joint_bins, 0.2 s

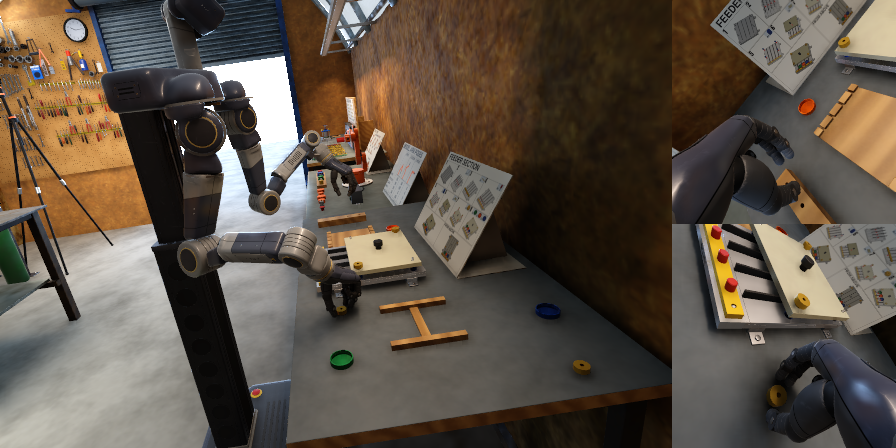R joints -16 -11 49 102 44 -87 -77, 333 -280 22, 0 0 -100, 70 71 0, 36, tips 15 21 124, 24 72 125, 6 72 126, -10 40 66, -22 39 59. L joints 52 13 -12 108 34 -98 -47, 404 348 143, 0 0 -100, -94 34 0, 27, tips 15 -26 124, 24 -68 126, 6 -68 125, -10 -41 66, -21 -39 59. Torso joints 716. Base. Camera 344 -1095 519, 1 94 -33, 99 -5 -14

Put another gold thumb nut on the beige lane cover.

128 127 128 127 128 130 127 97 128 128 128 128 128 128 128 128 128 128 128 128 128 128 128 128 128 128 128 128 128 128 71 128 128 128 128 128 128 128 128 128 128 128 128 128 128 128 128 128 128 128
